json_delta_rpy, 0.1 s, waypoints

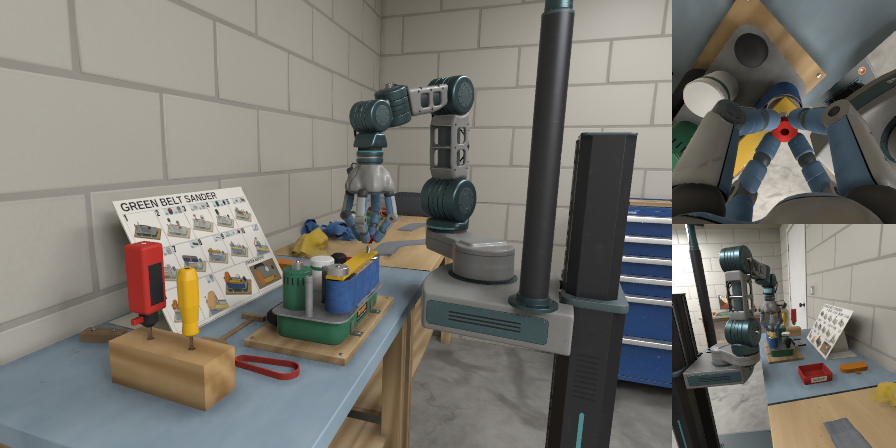R 290 157 182, 0 0 -100, -100 -8 0, 19, tips 0 -18 156, 20 0 157, 0 20 157, -19 0 157. Base. Camera -93 1059 370, 45 -88 -17, -89 -46 1

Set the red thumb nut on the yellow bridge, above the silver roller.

{"arm": {"position": {"x": 0.9, "y": 0.2, "z": -3.0}, "rotation": {"roll": 0.1, "pitch": 0.0, "yaw": -0.2}, "grip": 0.03, "thumb": {"thumb_x": 0.0, "thumb_y": 20.1, "thumb_z": -11.0}, "index": {"index_x": -34.0, "index_y": 0.0, "index_z": -23.0}, "middle": {"middle_x": 0.0, "middle_y": -34.0, "middle_z": -23.2}, "ring": {"ring_x": 33.9, "ring_y": 0.0, "ring_z": -24.1}}, "base": {"forward": -0.5, "left": 0.0, "turn_left": 0.0}}
